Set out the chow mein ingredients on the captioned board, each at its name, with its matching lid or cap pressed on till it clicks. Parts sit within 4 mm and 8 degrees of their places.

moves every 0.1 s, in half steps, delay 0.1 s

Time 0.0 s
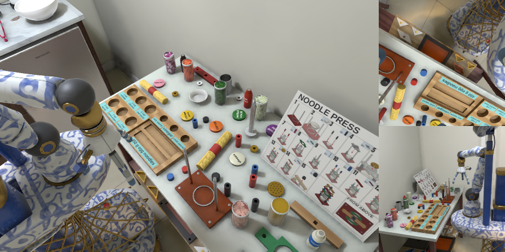C550 R433655354500600499435501576142t500418647i571541647m429541647e352580360

hold
R500496500
R500484500e500484500
R500468500e500466500
R500454500e500456500
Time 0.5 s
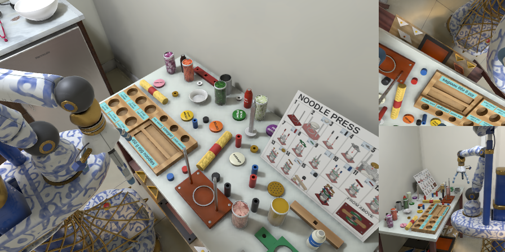C550 R433652354500600499435501576142t500418647i571541647m429541647e352579360

R500444500e498456500
R500448500e498456500
R500456500e500456500
R500458500e500456500
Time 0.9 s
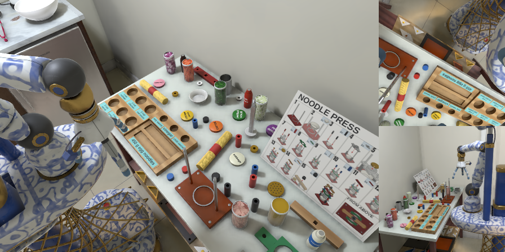C550 R432642354500600499435501576142t500418647i571541647m429541647e352570359

R500454500e500456500
R500458500e500458500
R500464500e502458500
R500476500e504460501
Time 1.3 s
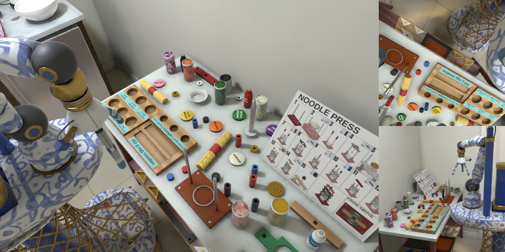C550 R432632354500600499435501576142t500418647i571541647m429541647e352561359

hold
R500498500
hold
hold
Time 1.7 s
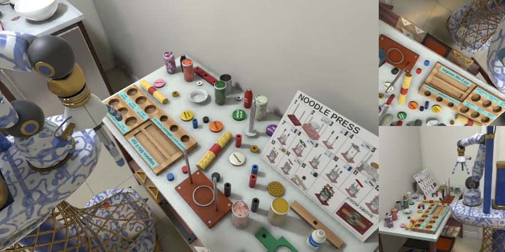C550 R433630354500600499435501576142t500418647i571541647m429541647e352556360

hold
B501500500
B508499499
B518497497
B529495496
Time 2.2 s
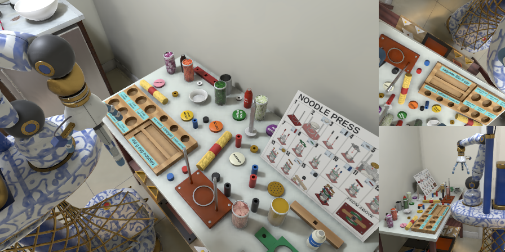C550 R433630354500600499435501576142t500418647i571541647m429541647e353556360

B537494495
B542494494
B543493494
B539494494
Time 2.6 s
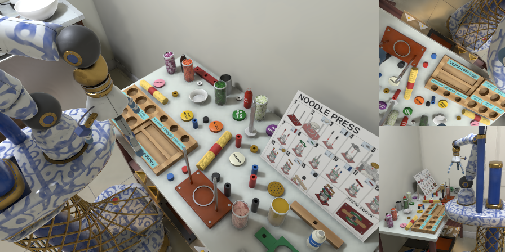C550 R445630361500600499436501577142t500418647i571541647m429541647e365556368

B534494495
B526496496
B515498498
hold
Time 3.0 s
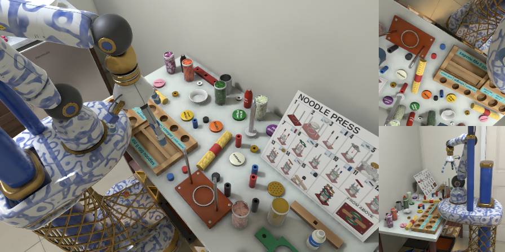C550 R458630367500600499437501578142t500418647i571541647m429541647e378556375

hold
hold
hold
hold
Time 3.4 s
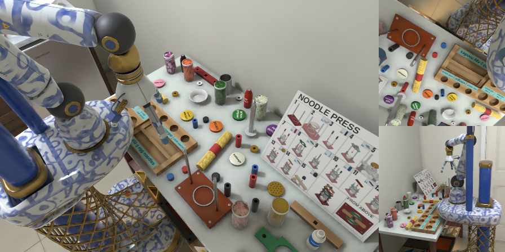C550 R459630367500600499437501578142t500418647i571541647m429541647e379556376

hold
R502498519t500502500i498499500m502499500
R506498542t500508500i493496500m507496500
R510508569t500512500i490494500m510494500
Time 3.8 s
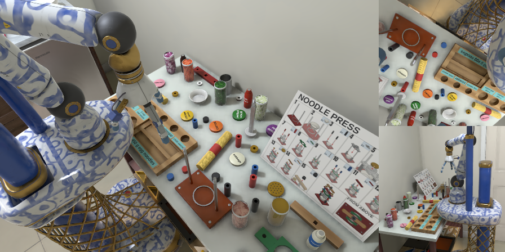C550 R459630369500600499437501578142t500419647i570541647m430541647e379556376

R513522588t500511500i491495500m509495500
R514532599t500508500i491495500m509495500
R514534601t500506500i491495500m509495500
R514536603t500505500i491495500m509495500
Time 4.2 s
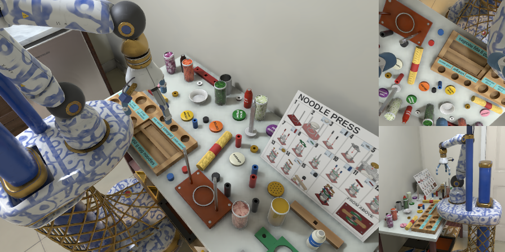C550 R461634386500600499437501578120t500432647i559534647m441534647e382554379

R514538601t500505500i491495500m509495500
R514538601t500507500i491495500m509495500
R514538601t500507500i491494500m509494500
R514538601t500508500i490494500m510494500
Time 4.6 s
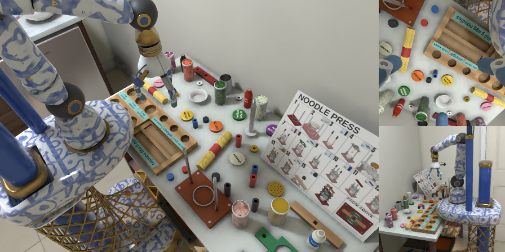C550 R464642407500600499437501578099t500439647i548528647m452528647e390552388

R514538603t500508500i490494500m510494500
R514538601t500508500i496498500m504498500
R516538601t500508500i495497500m505498500
R516538601t500509500
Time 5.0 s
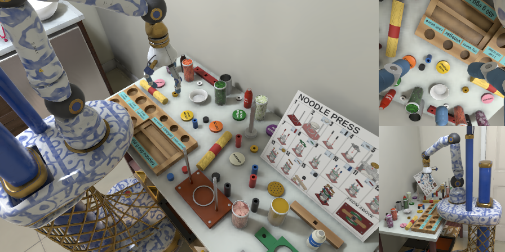C550 R466651429499600499437501578076t500449647i538522647m462522647e399552401

R516538601t500502499i494497499m506497499
R516538603t500512498i482490495m518490495
R516538601t500504500i500500499m500499500
R514538601503500496500t500509499i494496498m507496498
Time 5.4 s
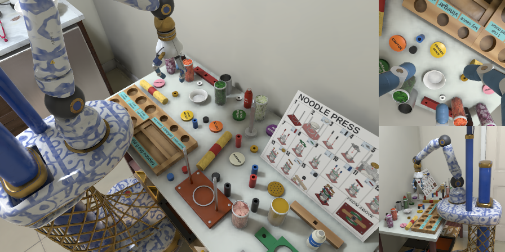C550 R469659450499600499437500578061t500456646i531518646m469518646e408555417

R514538601t500498501i509505502m491505502
R516538603
R518540604
R516538603t500499500
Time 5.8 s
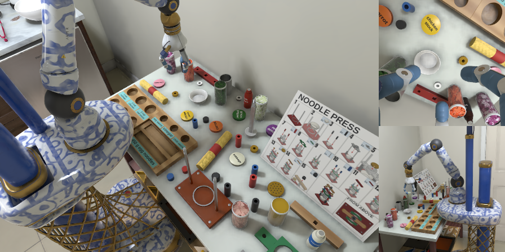C550 R472668471500600499437500578059t500461647i532518646m468519646e414562432

R514538601e520552571
R516540603
R516540601
R514540599
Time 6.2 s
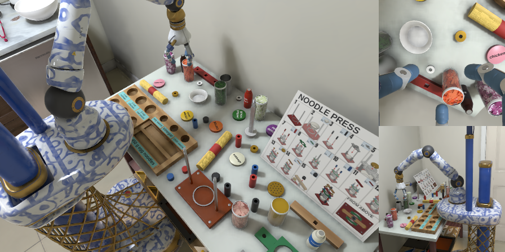C550 R474676492499600499437500578064t500460647i535520647m465520647e419574448

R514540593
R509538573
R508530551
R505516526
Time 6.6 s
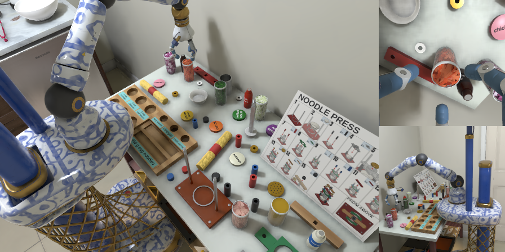C550 R477685511499600499438500578064t500460647i535520647m465520647e424587459

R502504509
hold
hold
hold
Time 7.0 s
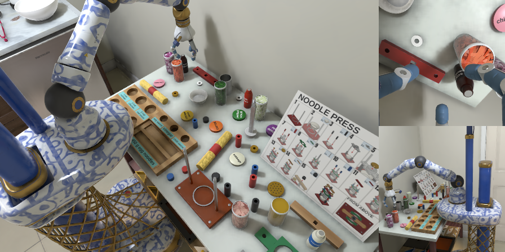C550 R477687514499600500438500578064t500460647i535520647m465520647e425591461

R500500500
R498498500
R490490500500496500500
R475480501500494500500
